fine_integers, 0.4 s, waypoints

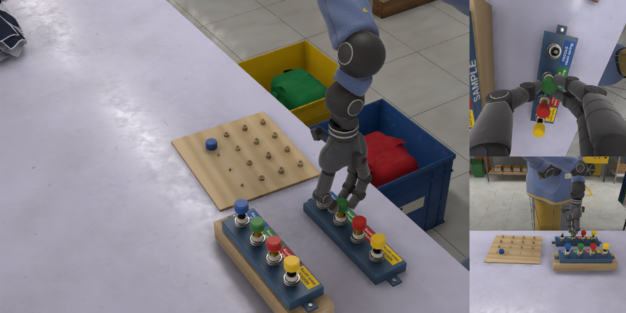R 621 -472 996, 0 1 -100, -86 51 1, 18, tips 0 -21 177, 15 19 178, -15 19 178. Base. Camera 1848 -162 2124, -71 -32 -62, -38 92 -4
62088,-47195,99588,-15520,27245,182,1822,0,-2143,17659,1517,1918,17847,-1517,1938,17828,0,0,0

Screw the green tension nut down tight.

61945,-47374,99595,-3808,31234,141,361,0,-999,17257,1517,989,17500,-1517,1059,17535,-2,-7,-2
